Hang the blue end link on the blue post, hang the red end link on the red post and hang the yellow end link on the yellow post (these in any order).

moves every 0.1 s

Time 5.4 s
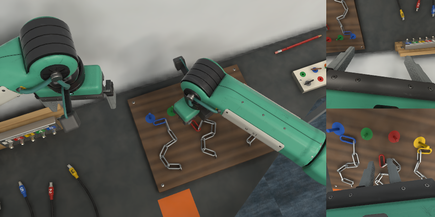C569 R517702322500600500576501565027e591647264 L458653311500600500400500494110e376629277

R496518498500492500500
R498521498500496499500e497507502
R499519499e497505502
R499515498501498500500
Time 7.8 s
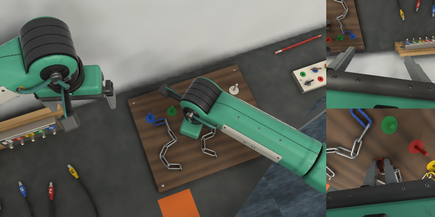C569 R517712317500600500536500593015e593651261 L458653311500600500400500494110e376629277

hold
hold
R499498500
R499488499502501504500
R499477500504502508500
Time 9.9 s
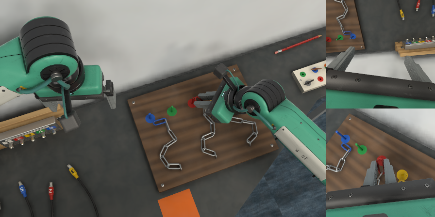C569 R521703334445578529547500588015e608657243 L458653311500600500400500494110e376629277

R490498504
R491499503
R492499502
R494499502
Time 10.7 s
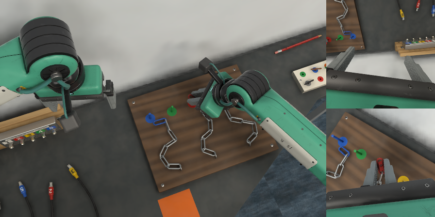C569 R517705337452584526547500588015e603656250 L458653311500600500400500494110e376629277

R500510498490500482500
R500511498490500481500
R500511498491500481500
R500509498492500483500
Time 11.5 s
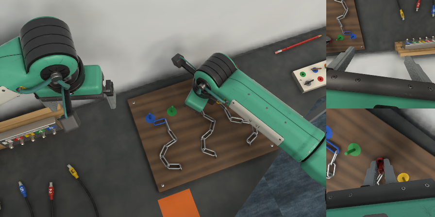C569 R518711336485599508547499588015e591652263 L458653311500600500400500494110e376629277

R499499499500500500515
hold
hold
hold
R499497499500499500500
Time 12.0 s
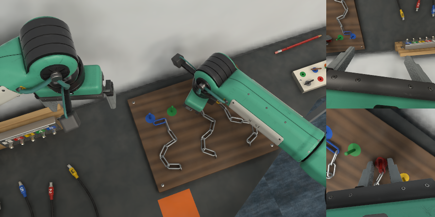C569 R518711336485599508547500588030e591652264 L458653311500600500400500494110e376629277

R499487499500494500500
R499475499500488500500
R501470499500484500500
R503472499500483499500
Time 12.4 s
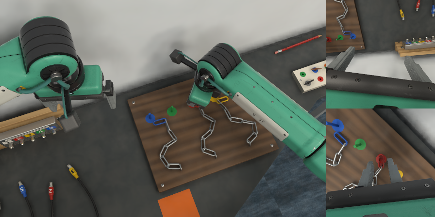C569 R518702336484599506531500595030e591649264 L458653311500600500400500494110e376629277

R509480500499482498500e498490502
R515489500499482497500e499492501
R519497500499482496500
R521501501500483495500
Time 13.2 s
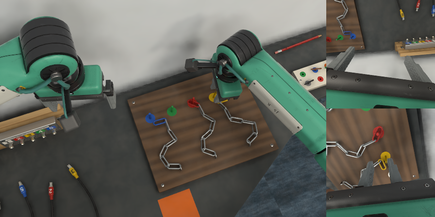C569 R534699338495600499480500598030e592645262 L458653311500600500400500494110e376628277

R520501501502484495500
R518501500502485496500
R511500500501491497500
hold
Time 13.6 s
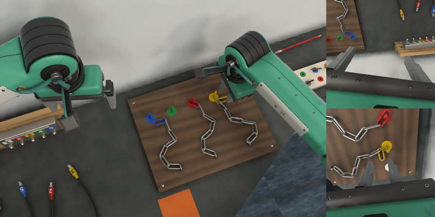C569 R541700338500600500464500593030e595645261 L458653311500600500400500494110e376628277

R499499499
R499499499500500500500
hold
hold
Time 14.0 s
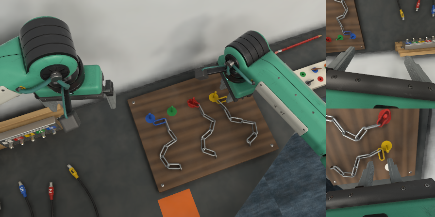C569 R541700338500600500464500593030e594645261 L458653311500600500400500494110e376628277

R503508502500499500495
R506517504
R505523503
R501521501
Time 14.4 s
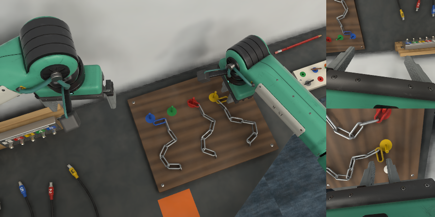C569 R543708340500600500463500593025e594647261 L458653311500600500400500494110e376628277

R499518499
R499513499
R499507499
hold
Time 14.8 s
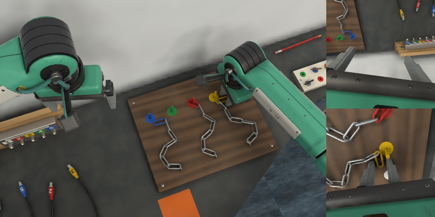C569 R543713340500600500463500593025e594650261 L458653311500600500400500494110e376628277

hold
R499500499500500500496
hold
R499500499500500500496
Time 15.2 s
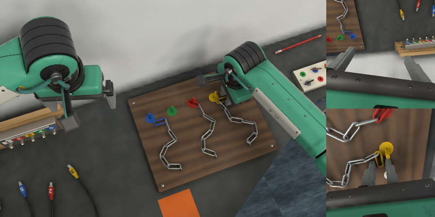C569 R543713340500600500463500593017e594650261 L458653311500600500400500494110e376628277

hold
R499500499500500500496
hold
R499498499501499499500
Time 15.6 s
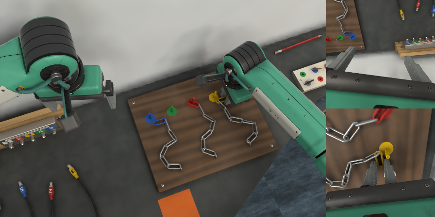C569 R543713340500600500463500593015e594650261 L458653311500600500400500494110e376628277

R500493497502493496496
R500487496503487494500
R501486494504484492500
R501488492505483492500
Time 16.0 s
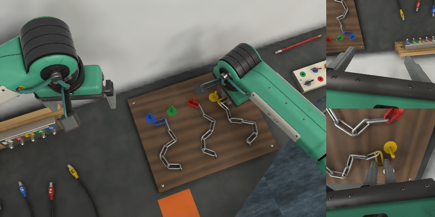C569 R543709338509599506446500584015e595647260 L458653311500600500400500494110e376628277

R501491491506482492500
R500493493506482492500
R498494494506483493500
R495495495506483493500
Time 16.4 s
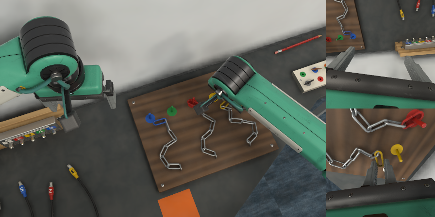C569 R543706336516597517427500568015e598645258 L458653311500600500400500494110e376628277

R493495496507483494500
R492495497508483494500
R492495498508483495500
R490496498508483495500
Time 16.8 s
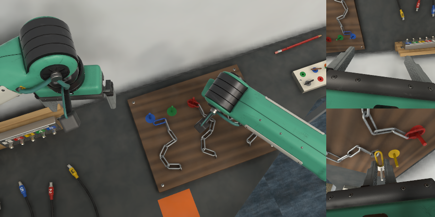C569 R540705335518593532412500548015e600645255 L458653311500600500400500494110e376628277

R489496499509483496500
R489496499509483497500e505499494
R490496500509483497500e506498493
R491496500510483498500
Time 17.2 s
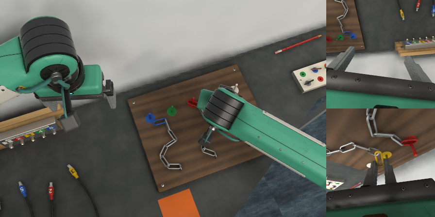C569 R536703335512587548403500525015e602644252 L458653311500600500400500494110e376628277

R492496501510483498500
R494496503509483499500
R496496505509484499500
R498496506508486500500
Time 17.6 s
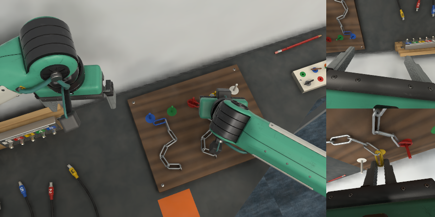C569 R534703337502581559400500504015e606645247 L458653311500600500400500494110e376628277

R499497504505491500500
R499498501
hold
hold
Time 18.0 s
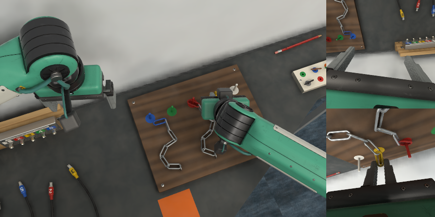C569 R534702338497578563400500496015e608645245 L458653311500600500400500494110e376628277

R499498504e497506505
R499498508
R499498510
R499497509
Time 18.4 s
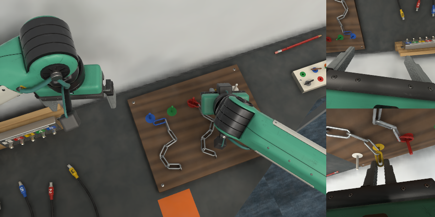C569 R534702342497578562400500496015e607647247 L458653311500600500400500494110e376629277

R499499506
R499500505
R499501503497500500500
R499503501492500500500
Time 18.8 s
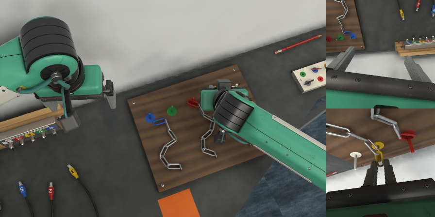C569 R534703344497579561400500496015e605647248 L458653311500600500400500494110e376629277

R499506500486500499500
R498509499482500499500
R498511498480500499500
R499511498480500499500
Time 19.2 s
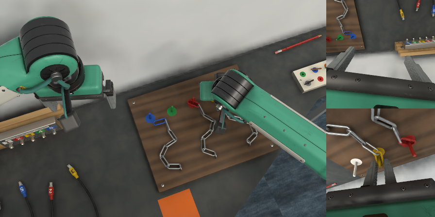C569 R533707344498593538400500496015e600645255 L458653311500600500400500494110e376629277

R499511497480500499500
R499510498481500499500
R499506498488500499500
R499501499496500500500
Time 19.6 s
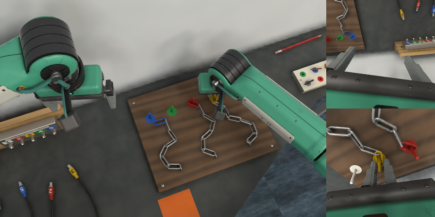C569 R534711343499599517400500496015e594646262 L458653311500600500400500494110e376629277

hold
hold
R499499499500500500513 L504504500500493500460e503494500
R499499499 L509509502500485500460e506488500
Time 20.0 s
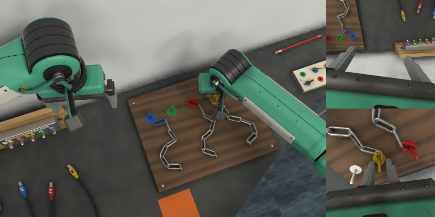C569 R533711343499599517400499496028e594646261 L459655312500600500401500488097e377628277

L513512503500481500460e509485500
R500497499 L514512502500481500460e510487500
R500485499497500499500 L513512502501481499462e509494501
R500471499494499499500 L512511503501481499500
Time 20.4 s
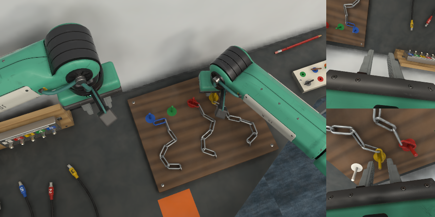C569 R534707343499599514400500495028e593645262 L465660313500600500408500461031e380623277

R505461498492499500500 L512512503500481499500
R513459496492499500500 L512512503500481500500
R526460494 L513512503500481500500
R536464492497500499500 L514512502500481500500
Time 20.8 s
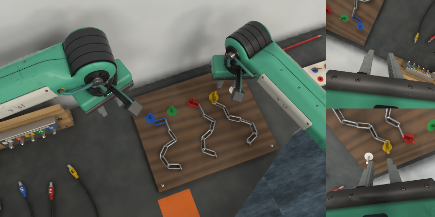C569 R541691342499600506400500494028e594638261 L471666315500600499422500437031e385624278

R541467491 L513513502500481500500
R542467492498500500500 L513513503501481500500
R542467492498500500500e513487484 L512514503501481500500
R542467491498500500500 L512514503500481500500
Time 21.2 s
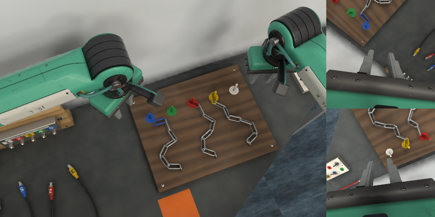C569 R560678339499600503400500494028e600634254 L477672316499600500443499418031e390626279

R540467491 L513514502500482499500
R539469492498500499500 L513514503501482499500
R533474493 L512515503501481500500
R524480494 L512516503500481500500
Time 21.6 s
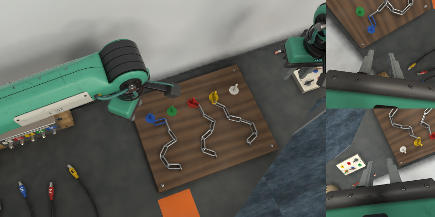C569 R575667336500600501400500494028e604630249 L482678318500600500467500406031e396629280

R513489496 L513517503500481500500
L513519502500481500500
L513521503501481500500
L513523503501481499500
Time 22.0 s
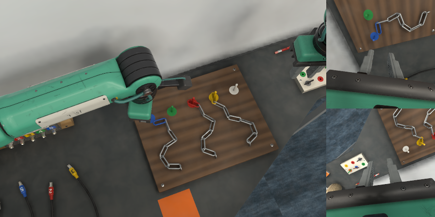C569 R577665336500600500400500494028e605629247 L488687320500600500494500400031e402633280

L512525503500481500500
L512527502500482500500
L511525502501484500500
L509520502501486500500
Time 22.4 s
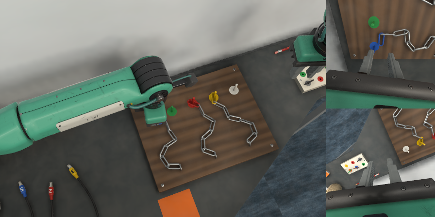C569 R577665336500600500400500494028e605629247 L493698321499600500519500402031e408639281

L505511501500491499500
hold
L499499499
hold
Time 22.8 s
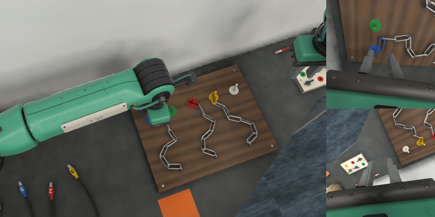C569 R577665336500600500400500494028e605629247 L494700321500600500525500403031e410641281

R499498499
hold
L499498498
L499497497
hold
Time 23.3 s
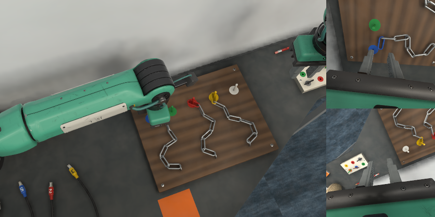C569 R577665336500600500400500494028e605629248 L494700321500600500524500403031e409641281

hold
hold
L501509500
L503519500501499500500
L503524499
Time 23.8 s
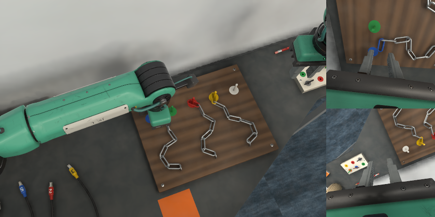C569 R577665336500600500400500494028e605629248 L495703321500600500525500403031e410643280

L501522499
L499517499500500500500
L498513499
L499507499
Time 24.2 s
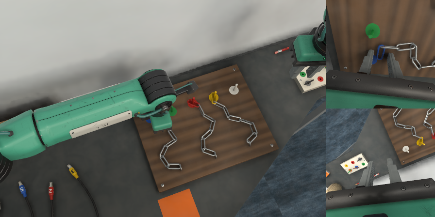C569 R577665336500600500400500494028e605629248 L496711321500600500525500403031e411647280

L499502499
hold
hold
L499500499500500500496
hold
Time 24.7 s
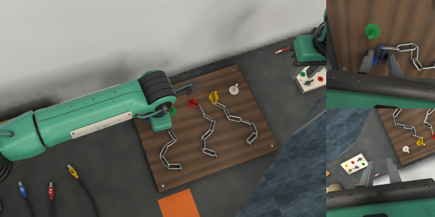C569 R577665336500600500400500494028e605629248 L496712321500600500525500403031e411647280

L499500499500500500496
hold
L499500499500500500496
hold
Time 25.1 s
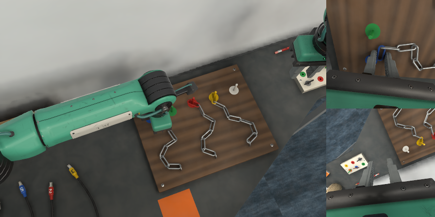C569 R577665336500600500400500494028e605629248 L496712321500600500525500403019e411647280

L499500499500500500496
hold
L499500499500500500496
hold
L499498499499503502500
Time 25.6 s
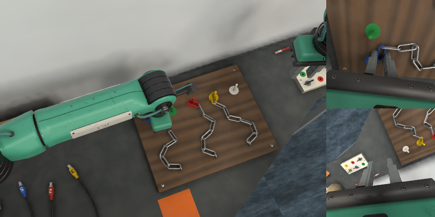C569 R577665336500600500400500494028e605629248 L496712321500600500525500403015e411647280

L499494499498508507500
L500490498498512510500
L500488498499513512500
L499489499499513512500
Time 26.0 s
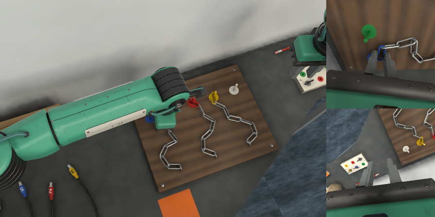C569 R577665336500600500400500494028e605629248 L496709321485599499508500400015e419644279

L499489500500514512500
L499490500500514512500
L498491499501513512500
L498492499502513512500
